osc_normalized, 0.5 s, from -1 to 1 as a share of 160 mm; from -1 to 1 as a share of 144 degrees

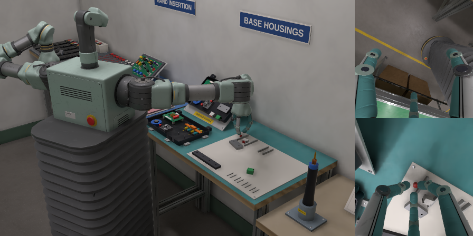R 550 -412 817, 1 0 -100, -43 -90 0, 19, tips 0 -18 147, 15 9 147, -15 9 146. L 220 421 1041, 0 0 -100, 56 -83 0, 142, tips 0 82 147, 71 -41 147, -71 -41 147. Base. Camera -1076 -988 1711, 78 44 -44, 48 -88 -2

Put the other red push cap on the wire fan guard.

[-0.006, 0.002, -0.084, 0.000, 0.004, 0.003, 0.72, 0.000, 0.000, 0.000, 0.000, 0.000, 0.000, 0.000, 0.000, 0.000, 0.000, 0.000, 0.000, 0.000, 0.000, 0.000, -1.00, 0.000, 0.000, 0.000, 0.000, 0.000, 0.000, 0.000, 0.000, 0.000, 0.000, 0.000, 0.000]
